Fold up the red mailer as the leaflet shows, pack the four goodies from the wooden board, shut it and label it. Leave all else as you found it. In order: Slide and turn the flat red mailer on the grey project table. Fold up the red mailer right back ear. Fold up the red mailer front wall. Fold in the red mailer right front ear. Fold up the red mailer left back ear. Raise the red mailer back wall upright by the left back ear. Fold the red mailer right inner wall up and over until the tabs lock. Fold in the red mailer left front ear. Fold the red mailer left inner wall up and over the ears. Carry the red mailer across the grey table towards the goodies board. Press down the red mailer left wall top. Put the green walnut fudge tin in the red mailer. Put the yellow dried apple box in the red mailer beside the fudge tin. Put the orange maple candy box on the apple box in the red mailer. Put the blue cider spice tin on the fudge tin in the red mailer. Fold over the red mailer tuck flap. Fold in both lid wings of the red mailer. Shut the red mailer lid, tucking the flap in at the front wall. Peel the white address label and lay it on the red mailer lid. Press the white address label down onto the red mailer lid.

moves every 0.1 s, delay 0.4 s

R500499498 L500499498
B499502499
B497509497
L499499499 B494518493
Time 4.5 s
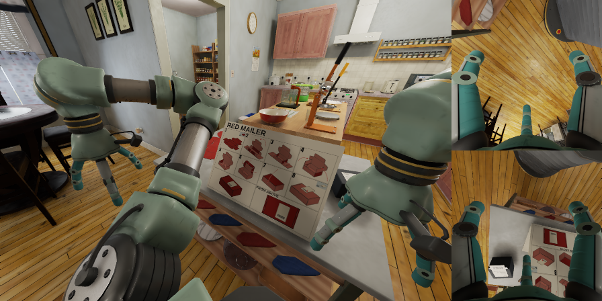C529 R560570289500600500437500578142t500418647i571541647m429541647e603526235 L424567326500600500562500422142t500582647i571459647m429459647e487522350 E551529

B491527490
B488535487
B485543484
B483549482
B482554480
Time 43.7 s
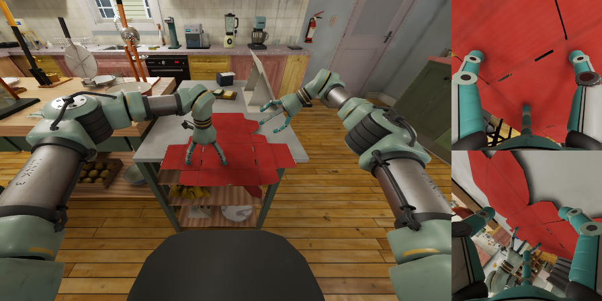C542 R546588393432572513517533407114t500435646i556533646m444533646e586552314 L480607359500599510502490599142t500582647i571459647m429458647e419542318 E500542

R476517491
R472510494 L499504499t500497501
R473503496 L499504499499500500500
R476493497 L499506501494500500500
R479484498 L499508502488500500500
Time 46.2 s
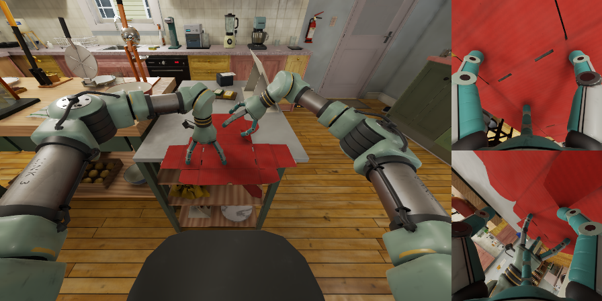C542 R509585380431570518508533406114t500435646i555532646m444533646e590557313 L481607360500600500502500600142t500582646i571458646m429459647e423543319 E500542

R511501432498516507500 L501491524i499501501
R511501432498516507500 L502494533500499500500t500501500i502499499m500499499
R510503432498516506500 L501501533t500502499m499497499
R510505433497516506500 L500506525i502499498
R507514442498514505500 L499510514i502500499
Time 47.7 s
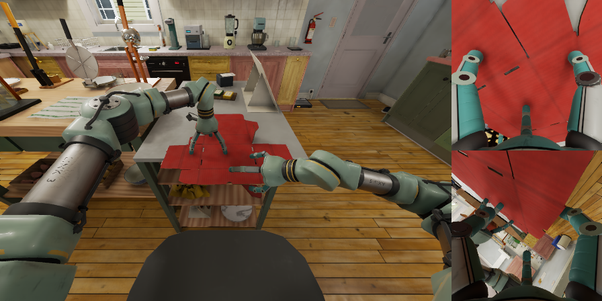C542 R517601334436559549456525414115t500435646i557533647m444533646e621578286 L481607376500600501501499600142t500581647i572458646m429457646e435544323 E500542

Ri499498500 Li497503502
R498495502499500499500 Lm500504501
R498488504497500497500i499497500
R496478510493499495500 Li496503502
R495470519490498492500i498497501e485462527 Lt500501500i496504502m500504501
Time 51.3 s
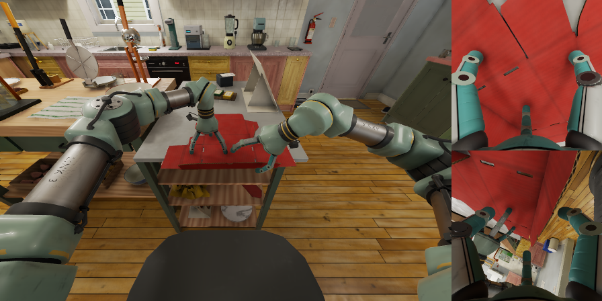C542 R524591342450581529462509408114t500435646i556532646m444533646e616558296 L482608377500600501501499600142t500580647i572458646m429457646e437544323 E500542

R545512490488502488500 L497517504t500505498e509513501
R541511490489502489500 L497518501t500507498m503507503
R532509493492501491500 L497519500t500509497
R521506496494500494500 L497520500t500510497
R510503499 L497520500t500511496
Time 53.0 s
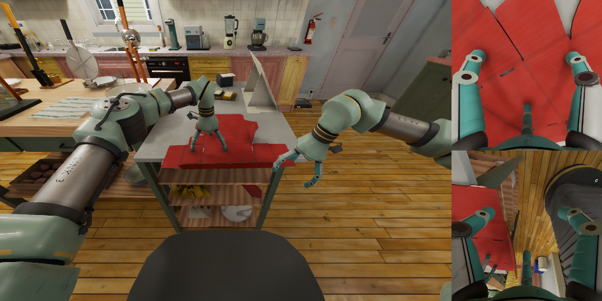C542 R557600333476597504460494409114t500435646i556532646m444533646e624551287 L482607379500600500501500600142t500578648i571461647m429461647e439545324 E500542

Li494501502m504499501
R499502503 Lt500520491
R501507507 Li493500502m504499501
R503507514 Lm504498501
R503500523
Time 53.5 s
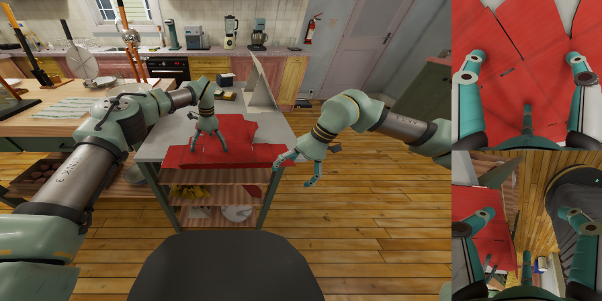C542 R557600334476597504460494409114t500435646i556532646m444533646e624551287 L482608379500600500501500600142t500578648i571461647m429461647e439545324 E500542

R501492530 Li493499502
R497489535 Lt500521490m504497501
R492489534
R483490529m500498500 Lt500522490i493499502
R475490521 Li493498502m504497501
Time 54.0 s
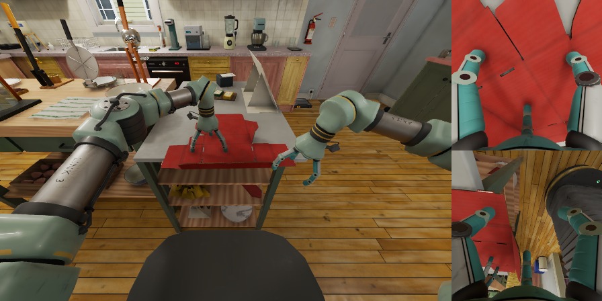C542 R558601339476597504460493409114t500435646i556532646m444533646e622551290 L482608379500600500501500600142t500578648i571461647m429461647e439545324 E500542

R468492511m498498500
R465494501m496499500 Li493498503
R465498492m494500500 Lt500523490
R468502486m494501500 Lm504497501
R474506484m494502500 Lt500524488i493498502m504496501
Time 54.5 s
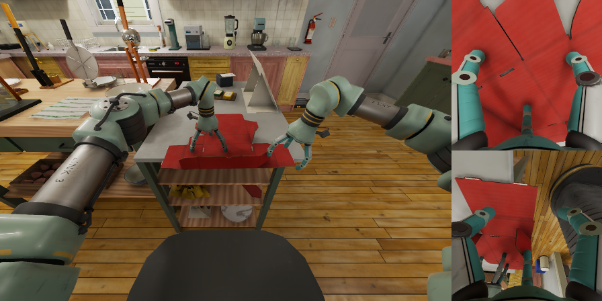C542 R552597351476597504460493409112t500435646i556532646m447532647e613548299 L482608379500600501501499600142t500578648i571460646m429460646e439545323 E500542

R481507486m495503499 Lt500525487
R489505492 Lt500526486
Rm498503499 Lt500527486i493498501
hold
Lt500528486i493497501
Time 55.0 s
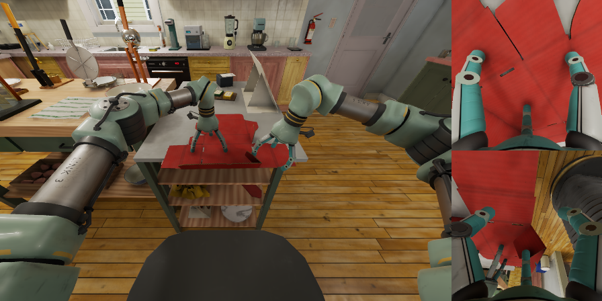C542 R539597346476597504460494409114t500435646i556532646m443530647e609549303 L482607379500600501501499600142t500577649i571460647m429460647e439545323 E500542

Rm500502500 Lt500528485
R500499501t500497500i503502500m498504500 Lt500519491i493500501m505499500
R501493504t500490500i511506500m489508499 Lt500508496i489505500m511505500
R503484507t500488501i514508500m484511498 Lt500505498i489506500
R504474510t500491501i510506500m485510498 Lt500505499i487507501m513507501
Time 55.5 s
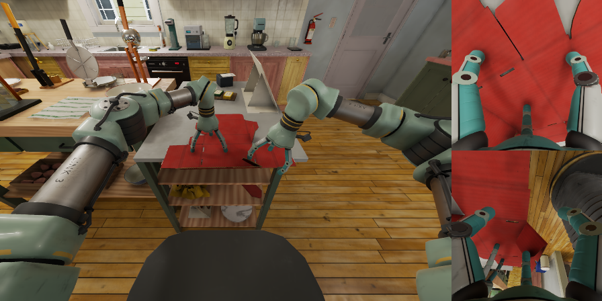C542 R537598344476597504460494409115t500435646i556532646m441532646e608549303 L482607379500600501501499600142t500578649i571460647m429460647e439545324 E500542

R504468512500499499500t500494500m493505499 Lt500505499i484509502m515509502
R498468515500496497500m503498501 Li483510503m516510503
R490473517500491494500m506496502 L496517501i483510503m517510503
R480481518500486492500t500499500m504496501 L496510500i483510503m517510503
R474487518501483490500 L496500500i483510503m517510503
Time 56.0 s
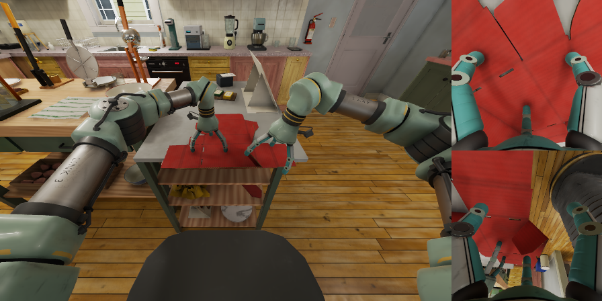C542 R539591346476597504460494409142t500422647i570540647m424545644e608544303 L482608379500600502501498600141t500576648i569460643m431459644e438545323 E500542

R471490517501481489500 L495488501498501499500i484510503m516510503
R470491515501481489500 L493477502500501497500i486509502m514508502
R467490512501482490500 L487473501502503492500i489507500m511507500
R464491509502483490500 L481475500504506486500i490506500m510506500
R457495504502488493500 L475483502506507482500i490506500m510506500
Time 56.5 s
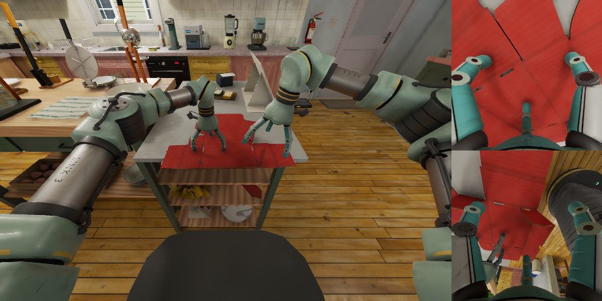C542 R533582353485599501476497403142t500419647i570540647m430540646e593533309 L481607378500600500501500600120t500577648i555468646m444467645e439544322 E500542

R451502500 L473488504507508480500i490506500m510506500
R459519497500498499500 L473491506507508480500t500488501i494503499m506503499
R474535496 L474490506507508480500t500473502i481511494m519511494
R489548497 L475490506507507481500t500489499i498501500m503502500
R498552497 L476490506507507481500t500491499
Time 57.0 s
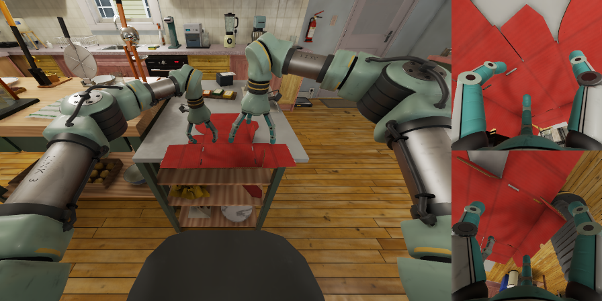C542 R518579357500600500500500400142t500419647i570540647m430540646e571526314 L475598380517598504508494600097t500582647i537479647m462478647e422543319 E500542

R501549497 L476490506507508481500t500489499
R502542497 L475491506508508480500t500483499
R502530497 L476491505508507481500t500486499
R501520498 L478492505507506484500t500488499
R501512498 L486494503504504489500t500488500
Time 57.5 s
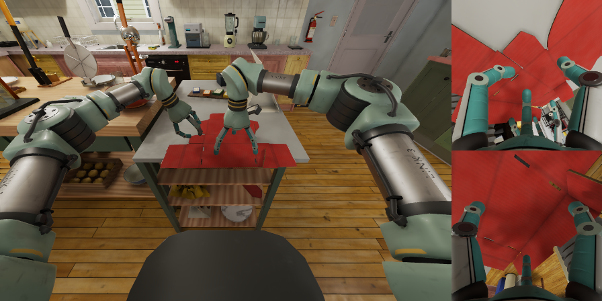C542 R509597356500600500501500400142t500419647i570540647m429540646e568538318 L465594383547588510516481597071t500562647i530483646m470483646e405550313 E500542

R501509499 Lt500489499i485508496m514508496
R502507499500500500500 Lt500499500i500500501m500500501
R501507499t500501500 Lt500499501i503498501m497498501
Rm501500501 Lt500500501
hold
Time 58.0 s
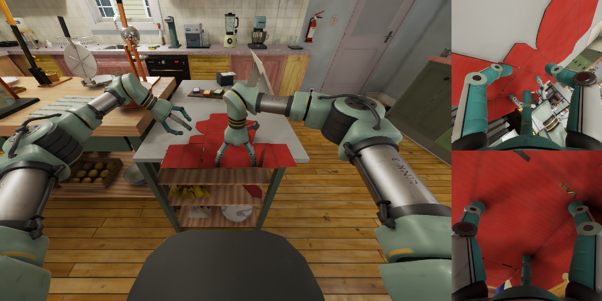C542 R509608356500600500501500400142t500418647i571541646m429540646e569544318 L456591386567573512519467593057t500539646i531482646m469482646e400556310 E500542

L501499499
R502507498500500500500
R502506497505500500500i499499501
R502505496511500500500m501499501 L501500499
R502504495515500500500t500501501i498499501 L502505500
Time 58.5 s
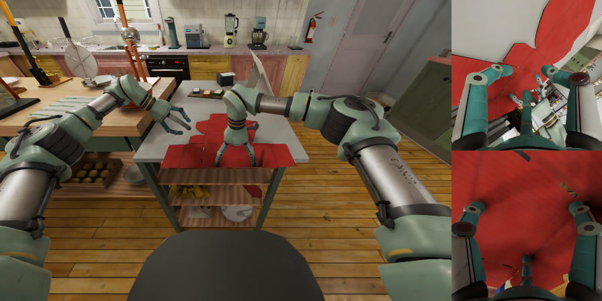C542 R509608357500600501501501400142t500419646i571541646m429541646e569544319 L456591387568573512519467593056t500536647i531482647m469482647e400556311 E500542

R502504495515500500500i498498501 L502513500
R502503496511500500500 L503523502500501500500
Rm502500500 L504530502
R501503499m502500500 L512525502
L521515501
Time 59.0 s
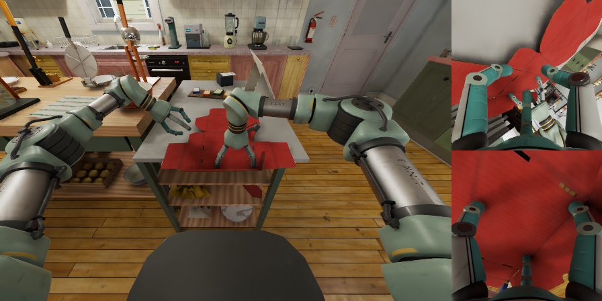C542 R509608356500599516501516401142t500419647i570541647m429540647e573544318 L456593387568573512519467593056t500536647i531482647m469482647e400557311 E500542

L526504500
L524499499
R502504500495500500500i498499501 L520492499
R502505502489500500500t500502501 L519485499
R502506503484500500500 L523479499
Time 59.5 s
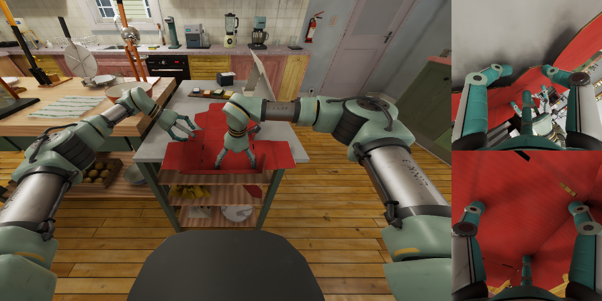C542 R509608356500598521501521402142t500419647i571540647m430540646e574544317 L462602388568572511520467592056t500536647i531482647m469482647e404562312 E500542

R502507503483500500500i497499501m502500501 L528477499
R501507501488500500500t500502500 L534481499
L538488499i497501500
L538498499i496501499
L537507499i496501499
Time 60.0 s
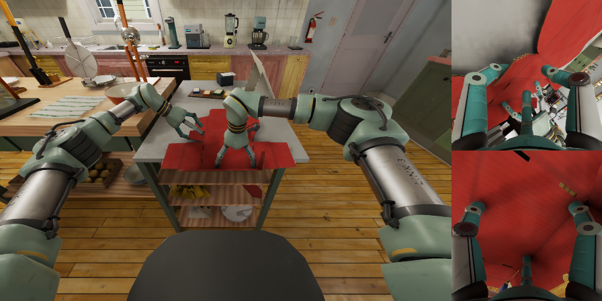C542 R509608356500600506501506400142t500419647i571541647m430541646e570544319 L471596388568573511519467592058t500536647i534481647m469482647e408559315 E500542

Rm502498501 L530514499i495501499
L523516499
L515516499
Ri496498501 L511514500
Rm503498501 L507502500
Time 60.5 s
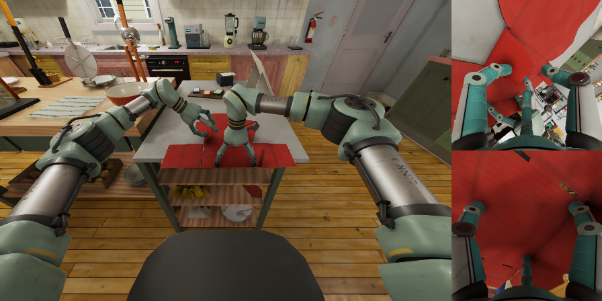C542 R509608357500600501501501400142t500419646i571541646m430541646e569544319 L487596388568573511520467592056t500536647i531482646m469482647e416559318 E500542

R501507499499500500500 L505487499i501499501
Ri496498502 L502474498499498501500
L499467498498495503500i502499501
Rm503498502 L492472496497490506500i502499501
Rt500503501 L487481495496485508500i502499500
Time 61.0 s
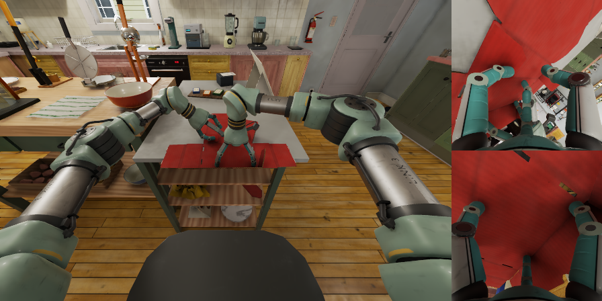C542 R509608357500600501501501400142t500419646i571541646m429541646e569544319 L491599388568573511520467592054t500536647i528483646m469482647e419561318 E500542

L483488495495482509500i501500500
Rt500502502i495497503 L482490495494482510500
Rm504497502 L482490495493482510500
L482491494493482510500
L484494495493481510500
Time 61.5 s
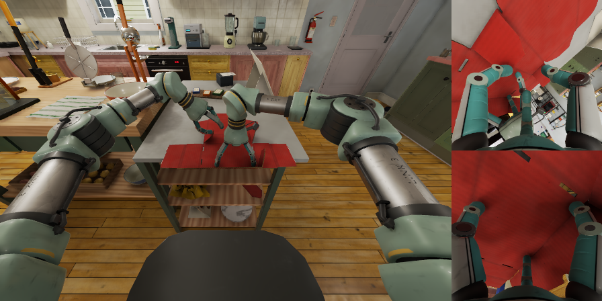C542 R509608357500600500501500400142t500419646i571541646m429541646e568544319 L487589387559579518507473596056t500536647i531482647m469482647e415552317 E500542

Rt500502500 L486497495494481511500
L488501495494481511500
L490505495494482511500
Rm504497502 L492509495494482510500
L493511495494482510500
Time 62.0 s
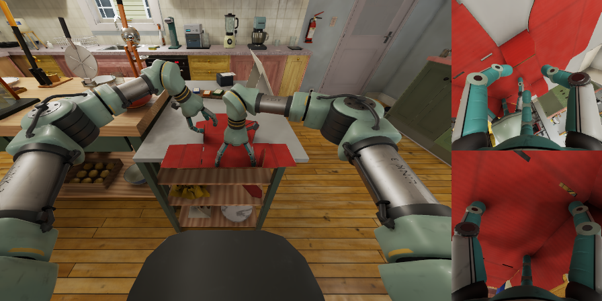C542 R509608357500600501501501400142t500419647i571541647m430541647e568544319 L479586385540589524482482597056t500536647i531482647m469482647e412543316 E500542

L494515496494483509500
Ri494497502m504496502 L496518497495486508500
L497520498497491505500
L499520498
L500514499
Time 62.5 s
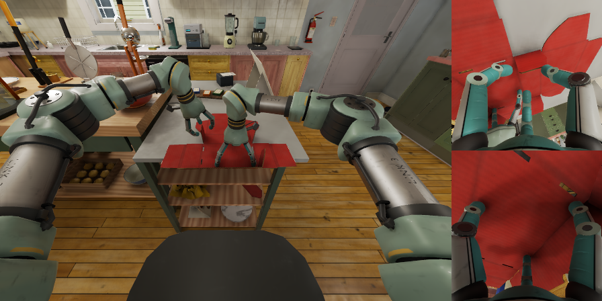C542 R509608357500600500501500400142t500419647i571541647m430541647e568544319 L474591383518595524458486590056t500536647i531482647m469482647e416539317 E500542

Ri494496502 L500507499
hold
hold
hold
Rt500503501m505496501
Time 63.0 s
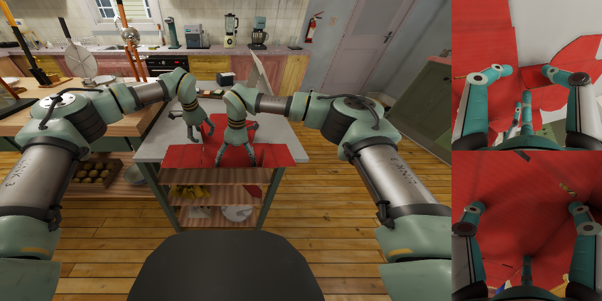C542 R509608357500600500501500400142t500419647i570541646m429541647e568544319 L473598383512597522452486586056t500536647i531482647m469482647e418542318 E500542

hold
L502499500
hold
hold
Ri493496503m505496503 L501500500
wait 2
Lt500496500i497502500m503502500
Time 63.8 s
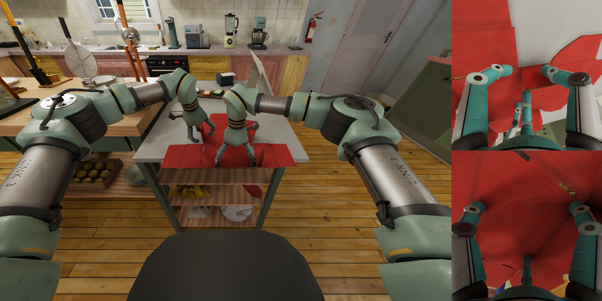C542 R509608357500600501501501400142t500419646i571541646m430540646e568544319 L474598383512597522452486587056t500536647i531482647m469482647e418542318 E500542

R502508498 Lt500494500i495503500m504502500
R502509498t500504501 Lm504502500
Ri493496503 Lt500494500i495503500m504502500
R501510499m505497503 Lt500495500i495503500m504503500
Rt500504502 Lt500494500i495503500m504503500
R501511498m506497503 Lt500495500i495503500m504503500
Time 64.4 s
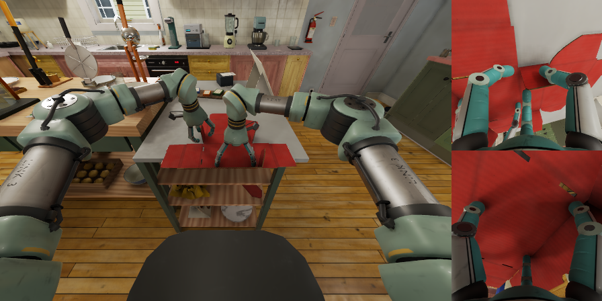C542 R509608357500600501501501400142t500418646i570541646m429540646e569544319 L474598383513597522452486587047t500531647i527484647m472484647e419542318 E500542

Rt500504502 Lt500495500i495503500m504502500
R502512498 Lt500495500i495503500m504502500
R502513498 Lt500494500i495503500m504502500
Ri492496504m505497502 Lt500494500i495503500m504502500
R502514498 Lt500494500i495503500m504502500
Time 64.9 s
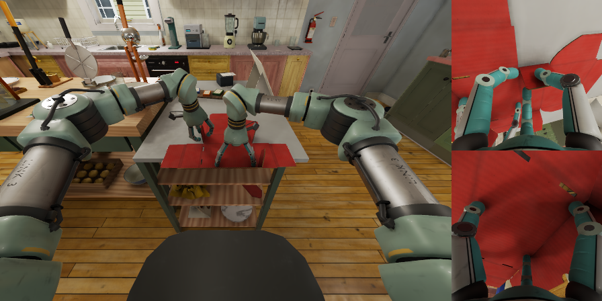C542 R509608357500600501501501400142t500419647i571541646m430540647e568544319 L474598383512597522452486587031t500523647i520488647m478488647e418542318 E500542

Lt500494500i495503500m504502500
R502515498t500505502 Lt500494500i495503500m504502500
Ri492496503 Lt500494500i494503500m505503500
R502516498m505497501 Lt500494499i494503499m505503500
Lt500494499i494503499m505503500
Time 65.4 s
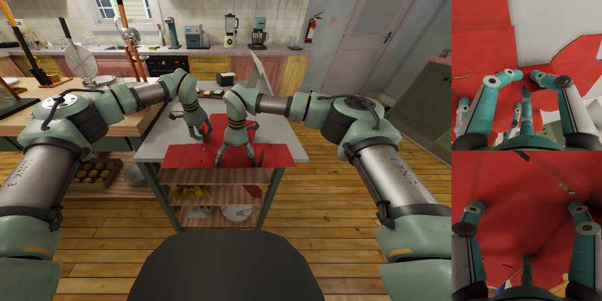C542 R509608357500600501501501400142t500419647i570540647m430540647e569544319 L474598383513597523452486587016t500514647i513493647m484491647e419542318 E500542

Ri492496502 Lm505503500
Rm506497502 Lt500494497i492505495m507504496
Lt500484490i480512485m520512486
Rt500505501 Lt500475482i470518472m530517474
Lt500474480i468519469m532518471
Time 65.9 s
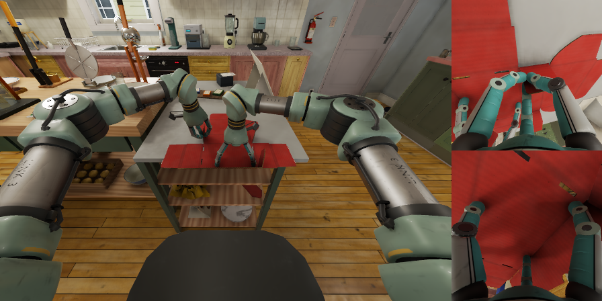C542 R509608357500600501501501400142t500419647i571540647m430540646e568544320 L474598383513597523452486587003t500507647i507495648m489493648e419542318 E500542

Rm506497503 L501498495498500501500t500475481
Ri491495504 L502497488496499502500
Rt500506502 L504497481494498503500
L506500475493496504500
Ri490495504 L507505473492492504500m531517473
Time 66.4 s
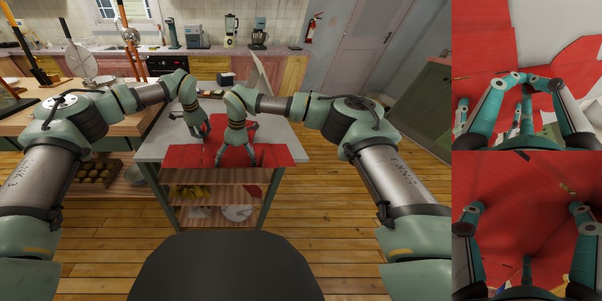C542 R509608357500600501501501400142t500419646i571541646m430541646e569544319 L473599383512597522452486587000t500505645i506497646m491495646e419542318 E500542

L509510473491489504500
Rt500504502i489494504m504494503 L509517476491486502500
Ri488494504m504493503 L510522480491484500500i471518471
Rm504493503 L509526483492484497500
Rt500504502i488494505m504493503 L507528487494484495500
